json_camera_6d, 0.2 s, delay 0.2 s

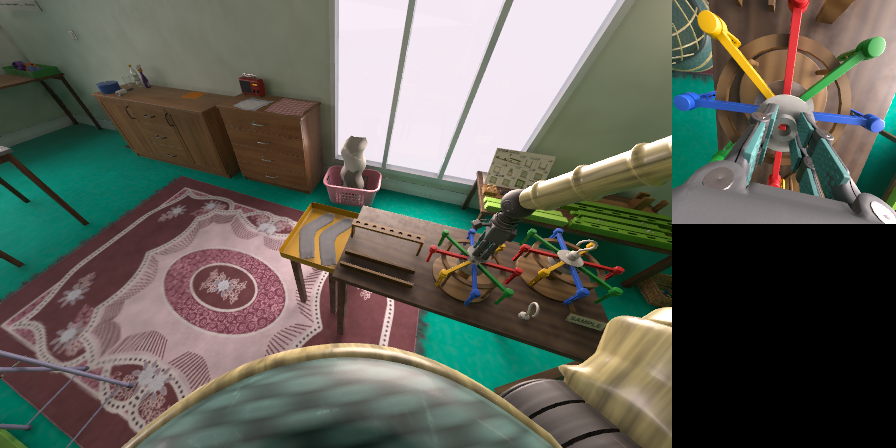R 541 98 839, 0 68 73, 50 -63 59, 27. Base. Head -8 46. Camera 870, 0 -69 -72
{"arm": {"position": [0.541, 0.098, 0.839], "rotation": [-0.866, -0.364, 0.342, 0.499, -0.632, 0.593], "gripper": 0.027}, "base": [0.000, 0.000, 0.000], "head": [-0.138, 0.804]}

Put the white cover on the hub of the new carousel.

{"arm": {"position": [0.540, 0.099, 0.839], "rotation": [-0.867, -0.364, 0.341, 0.499, -0.634, 0.591], "gripper": 0.000}, "base": [0.000, 0.000, 0.001], "head": [-0.135, 0.805]}
